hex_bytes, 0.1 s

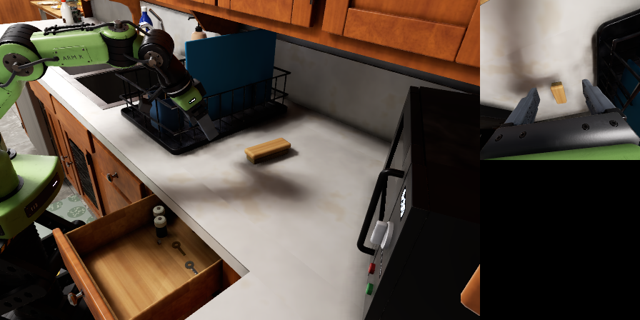R -79 392 745, 38 89 24, -54 0 84, 80. Camera 1438, 2 55 84, 100 -3 0

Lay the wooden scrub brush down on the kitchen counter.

done
